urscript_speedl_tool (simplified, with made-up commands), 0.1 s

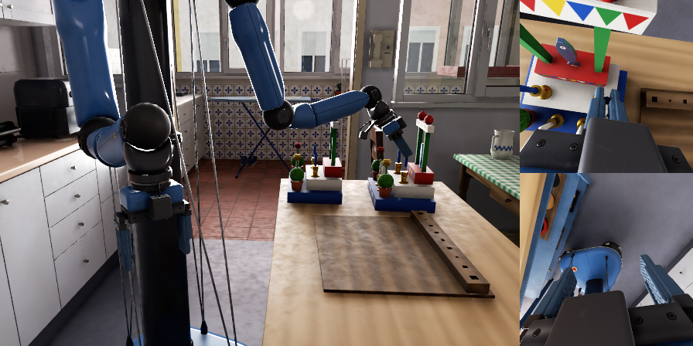R -182 329 654, 0 100 0, -83 0 -56, 94. L 487 307 1334, 58 81 -9, -16 0 -99, 9. Base. Camera 495, 0 27 96, 100 0 0

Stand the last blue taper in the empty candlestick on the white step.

right: speedl(in_tool([0.000, 0.000, 0.000, 0.00, 0.00, 0.00]), a=5)
right: rq_move(0)
left: speedl(in_tool([-0.002, -0.012, 0.002, 0.00, 0.00, 0.00]), a=5)
left: rq_move(255)
set_base([0.000, 0.000, 0.00])
